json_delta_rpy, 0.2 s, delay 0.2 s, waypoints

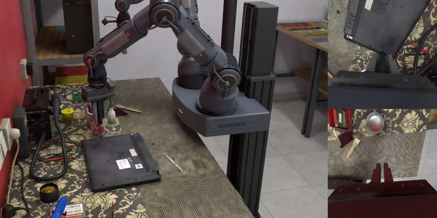R 341 -378 232, 0 0 -100, 0 -100 0, 8. L 509 114 129, 0 0 -100, 92 40 0, 26. Base. Camera 588 1452 747, -22 -89 -41, -97 23 1

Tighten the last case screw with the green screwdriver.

{"right": {"position": {"x": -0.1, "y": 0.7, "z": 0.4}, "grip": 0.08}, "left": {"position": {"x": 0.0, "y": 0.0, "z": -8.0}, "rotation": {"roll": 0.0, "pitch": 0.0, "yaw": -3.7}, "grip": 0.00}, "base": {"forward": -0.6, "left": 0.0, "turn_left": 0.0}}
